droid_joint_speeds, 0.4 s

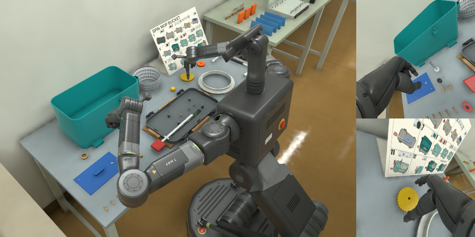R joints 90 42 -98 74 -131 70 -90, 647 -348 748, 0 0 -100, 71 -71 0, 96, tips 15 -11 123, 24 103 125, 6 105 125, -10 40 66, -22 39 60. L joints 91 81 -70 127 70 -75 48, 446 330 925, 0 0 -100, -100 -1 0, 8, tips 15 -31 124, 15 -64 126, 7 -44 74, -10 -40 66, -21 -39 59. Torso joints 194. Base. Camera -299 823 1848, 46 -53 -71, -75 -66 0

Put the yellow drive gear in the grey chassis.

[-0.10, -0.06, -0.02, -0.10, -0.05, -0.09, 0.06, 0.16, 0.000, 0.015, 0.000, 0.000, -0.013, 0.000, 0.000, -0.012, 0.000, 0.000, 0.000, 0.000, 0.000, 0.000, 0.000, 0.00, 0.00, 0.00, 0.00, 0.00, 0.00, 0.00, 0.91, 0.000, 0.000, 0.000, 0.000, 0.000, 0.000, 0.000, 0.000, 0.000, 0.000, 0.000, 0.000, 0.000, 0.000, 0.000, 0.000, 0.000, 0.000, 0.000]
